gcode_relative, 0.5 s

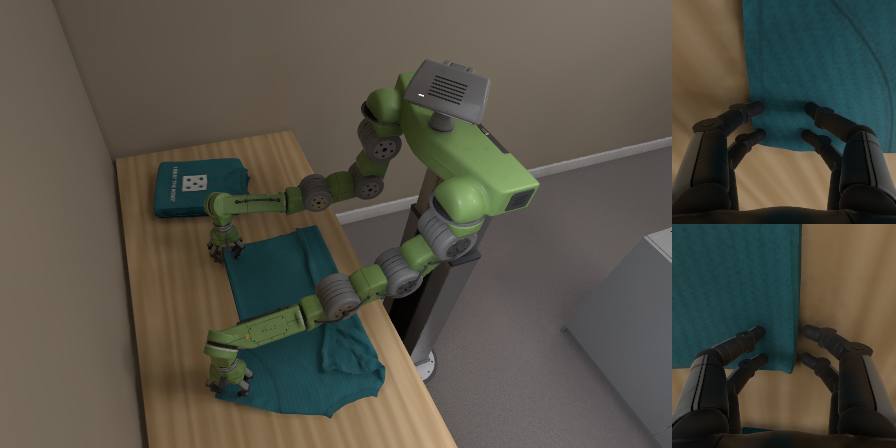R 572 -267 816, 0 0 -100, 100 -1 0, 39, tips 19 -27 146, 18 28 147, -18 27 146, -18 -27 146. L 667 203 816, 0 0 -100, -88 47 0, 43, tips 19 29 146, 18 -30 146, -18 -30 146, -18 30 146. Base. Camera 682 754 2100, -31 -60 -74, -92 37 8

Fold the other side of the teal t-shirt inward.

T1 G91 G1 X0.0 Y0.0 Z0.0 A0.0 B0.0 C0.0 S26.3
T1 M100 (thumb) 0.0 6.8 -0.1
T1 M100 (index) 0.0 -8.0 0.1
T1 M100 (middle) 0.0 -6.7 0.1
T1 M100 (ring) 0.0 5.2 -0.3
T2 G91 G1 X0.0 Y0.0 Z0.0 A0.0 B0.0 C0.0 S32.4
T2 M100 (thumb) 0.0 -6.3 0.0
T2 M100 (index) 0.0 5.5 -0.3
T2 M100 (middle) 0.0 5.6 -0.1
T2 M100 (ring) 0.0 -6.5 -0.2
